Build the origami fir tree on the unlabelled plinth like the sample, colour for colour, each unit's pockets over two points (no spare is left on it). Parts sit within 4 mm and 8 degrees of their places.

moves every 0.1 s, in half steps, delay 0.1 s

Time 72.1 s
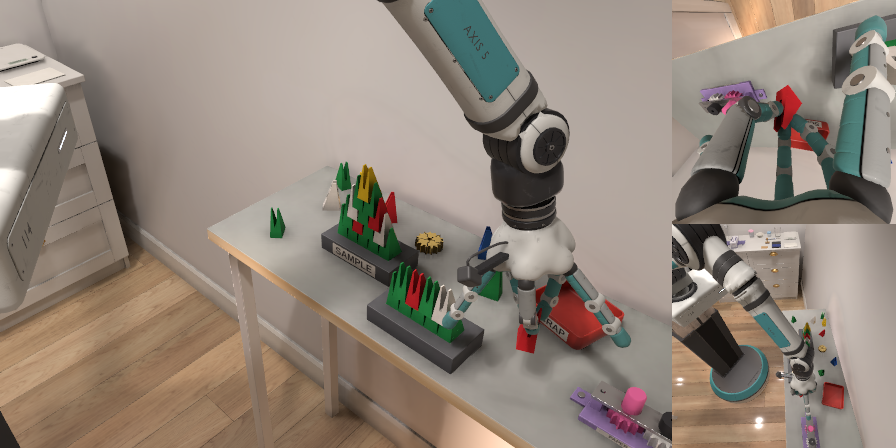C535 R561634386518598493543498590013t500484647i601467639m508512646r492511647l399467639e480501375

R494448487530574512500i497501502r502494497l502500501
R494452489526572515500m500497499l501500500
R492454488524572516500
R491456490521574517500l501501501
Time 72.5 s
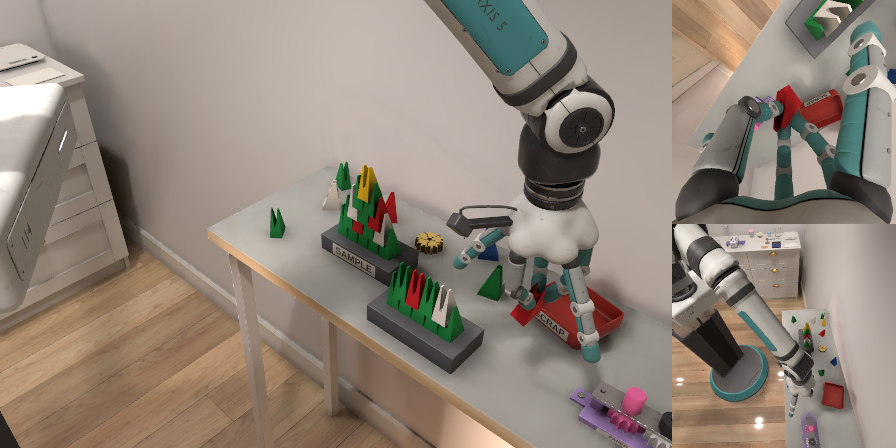C535 R559622384508599507585489552013t500484647i598468641m508512646r492511647l402468640e478494368

R492460493520572519500l504501502
R491464494517572522500
R488468497515574523500l502501501
R487470499512574524500r501494498l502501501
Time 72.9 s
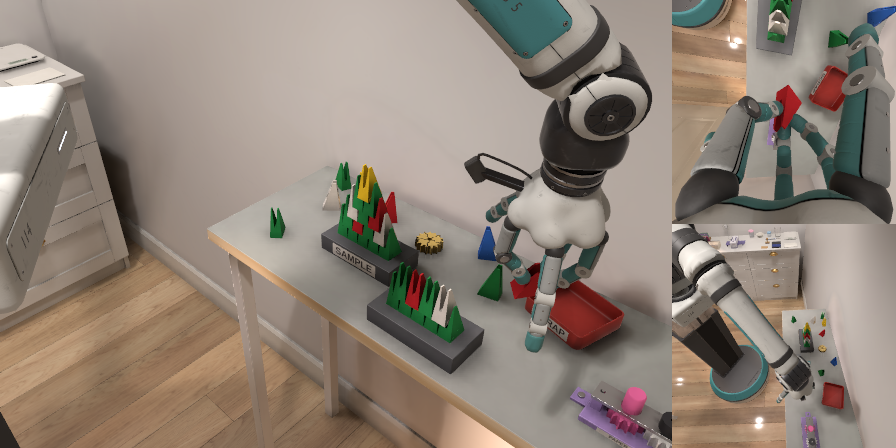C535 R558614383501598519600500496013t500484647i598468641m508512646r492511647l405469642e476491364

R486474503510574523500
R483478504506574524500
R480482507503574525500
R480486512501574524500
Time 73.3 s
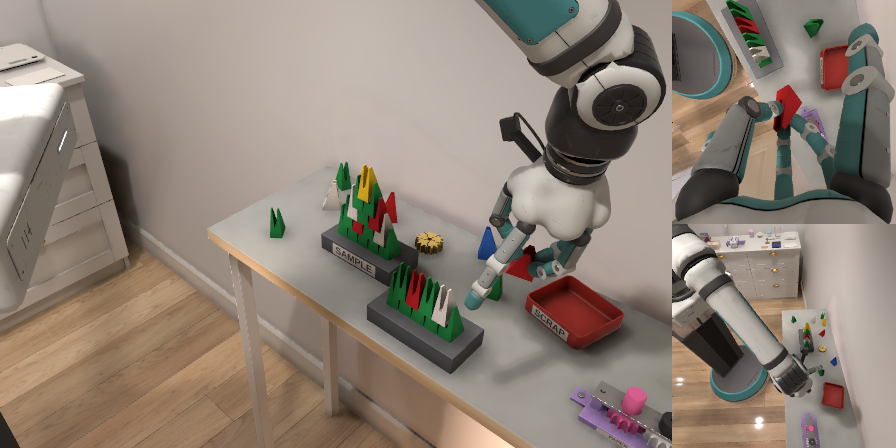C535 R554609384496596526580519443013t500484647i598468641m508512646r492511648l406469643e475488362

R479490515499574525500
R476492516499574525500
R473496519497574525500
R470498520495574524500
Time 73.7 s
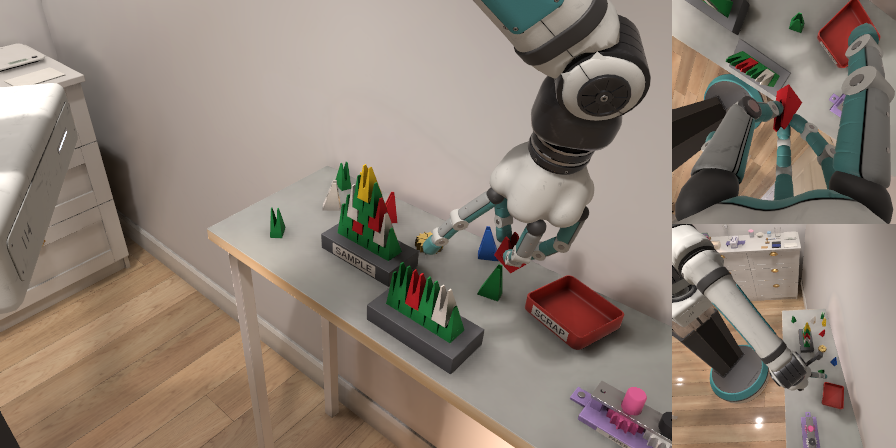C535 R550607388493596528531529410013t500484647i598468641m508512646r492511648l406469643e473486363

R470502522493574523500
R469504524493574523500
R465510527493574523500m501497499r501493496
R463518528493572523500
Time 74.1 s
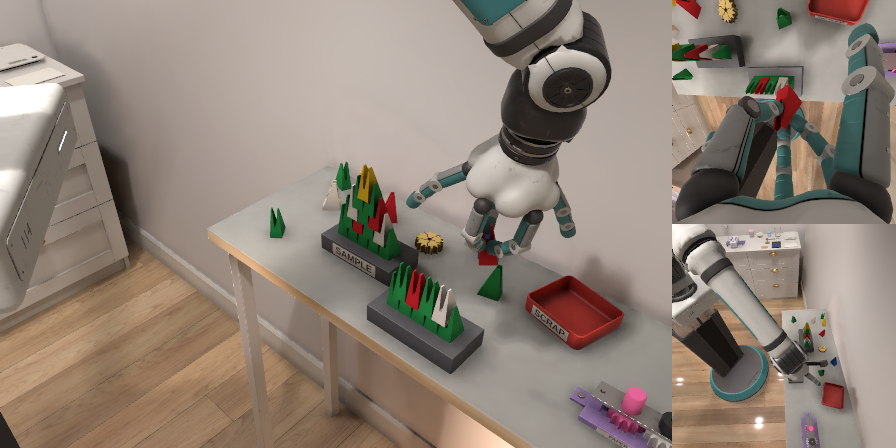C535 R543608393492596528472524407013t500484647i598468641m508512646r492511648l406469643e471483365

R462528530492564520500
R462536530493552517500
R470538520496532509500
R483536510499514504500
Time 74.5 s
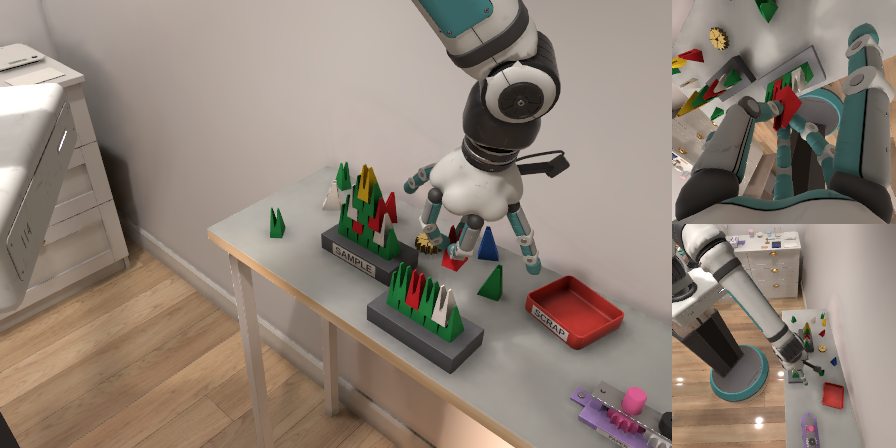C535 R535615400490596526432513428013t500484647i598468641m509511646r492511647l406469643e470483369

R490528503499506502500
R496518500t500507496
R496510499
R498506499
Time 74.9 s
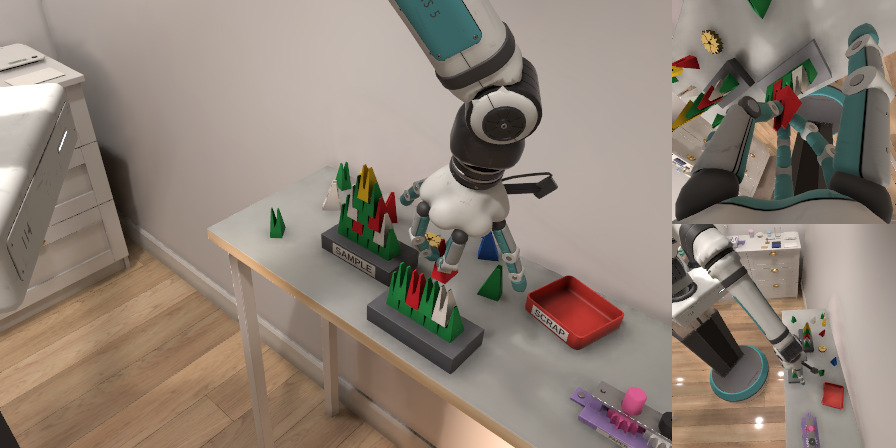C535 R533621401490596526429511431013t500484647i597468641m509511646r492511647l406469643e472486371

hold
hold
R499498497
Rr500494498
hold
